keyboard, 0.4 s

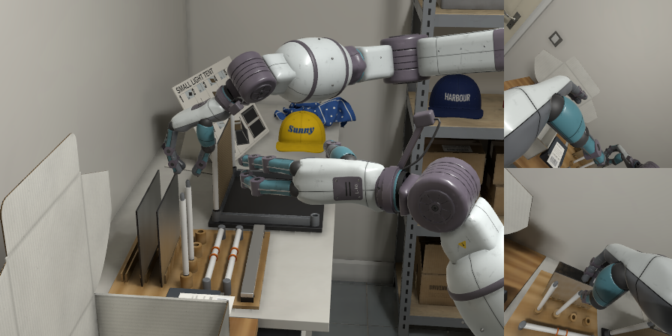R -147 631 1539, -12 99 3, -96 -12 26, 19, tips 21 38 153, 34 78 155, 9 78 154. L 56 426 1070, -41 9 91, 91 -6 42, 119, tips 21 13 152, 30 -130 154, 6 -130 154. Base. Camera 1685, 0 38 92, 100 1 0

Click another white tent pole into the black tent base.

R> a1 f18 w1 i1 x8 thumb 0 5 0 index 0 -6 0 middle 0 -6 0
